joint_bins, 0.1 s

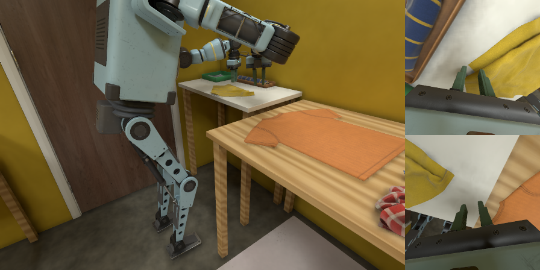R joints 75 35 -68 102 60 -95 26, 479 -174 887, 9 -2 -100, 56 -83 7, 26. L joints 61 -3 -22 64 14 -106 -41, 571 118 844, 0 0 -100, -89 -45 0, 27. Torso joints 476. Base. Camera -293 -889 1127, 46 77 -44, 84 -54 -6

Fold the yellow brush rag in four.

128 122 130 121 128 126 139 60 128 126 130 127 124 128 140 64 128 128 128 128
